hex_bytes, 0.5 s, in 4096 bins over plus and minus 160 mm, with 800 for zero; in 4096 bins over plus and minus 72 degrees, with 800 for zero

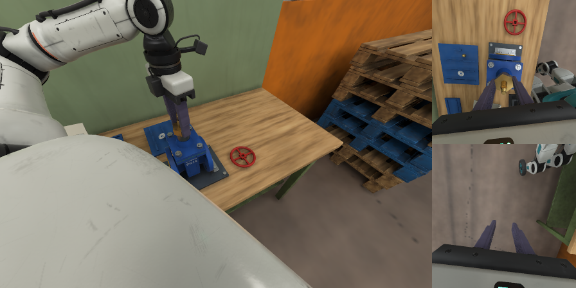R 650 198 -219, 0 100 0, -44 0 90, 45. L -105 291 322, 0 100 0, 66 0 -76, 46. Base. Head 40 49. Camera 1326, 0 75 66, 100 0 0

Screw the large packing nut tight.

800800800800800800A517FB7FD8047FF800956888800800800800800
